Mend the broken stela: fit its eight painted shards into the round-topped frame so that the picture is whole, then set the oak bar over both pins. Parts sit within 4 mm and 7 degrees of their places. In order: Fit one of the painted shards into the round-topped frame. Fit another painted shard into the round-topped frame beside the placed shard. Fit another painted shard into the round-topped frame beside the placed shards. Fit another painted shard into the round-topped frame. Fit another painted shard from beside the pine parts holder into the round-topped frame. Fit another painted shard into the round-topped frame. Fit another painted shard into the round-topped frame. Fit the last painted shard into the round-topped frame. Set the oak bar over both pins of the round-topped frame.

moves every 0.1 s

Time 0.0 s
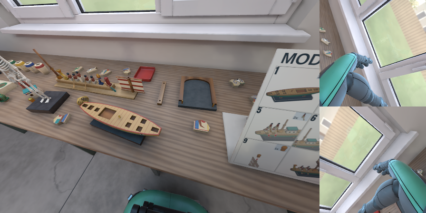C551 R560496315430508571571520568096t515488623i521606624m504606625r487607622l472604602e619555238 L460482336573505569566469432096t515512623i521394624m504394625r487393622l472396602e393540274

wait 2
Li501500500r500511501l500502501
Li502500500m501500500r500542494l502524507
Lm502500500r502564467l506554496
Lr503553448l507562468
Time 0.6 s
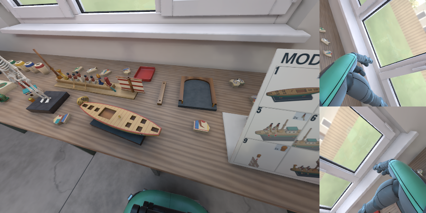C551 R560496315430508571571520568096t515488623i521606624m504606625r487607622l472604602e619555238 L460482336573505569566469432096t515512623i522395624m504394625r487420621l473409608e393540274

Li501500500r502525452l504540454
Ll502513464
hold
Lr500500498
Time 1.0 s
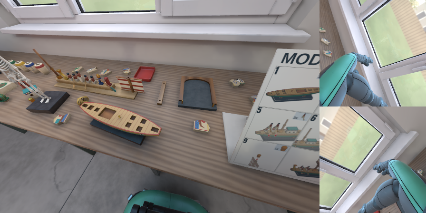C551 R560496315430508571571520568096t515488623i521606624m504606625r487607622l472604602e619555238 L460482336573505569566469432096t515512623i524395624m506394625r490460567l478461564e393540274

R507500499500500498500 Lr500500499l501500498
R518500497500501494500
R527500495498501487500 Ll500500498
R531499494497501479500 L500499499l500500498
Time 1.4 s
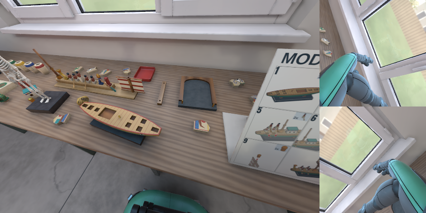C551 R567496314432516571573514567096t515488623i521606624m504606625r487607622l472604602e621554234 L460482336573505568566469432096t515512623i524395624m506394625r490460566l479461562e393540274

R530499493496500474500 L500499499
R528499492495500473500 Ll500500498
R527499491495499473500
R526499490494499473500
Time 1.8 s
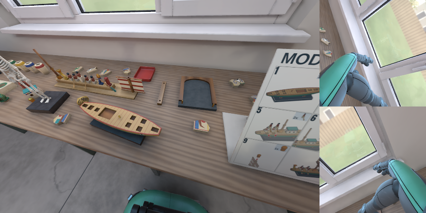C551 R580497311443546569573489568096t515488623i521606624m504606625r487607622l472604602e626546225 L460482336573505569566469432096t515512623i524395624m506394625r490460566l478461560e393540274

R524500488493498473500
R521500485493497474500
R518500482492496474500
R516500479491496474500
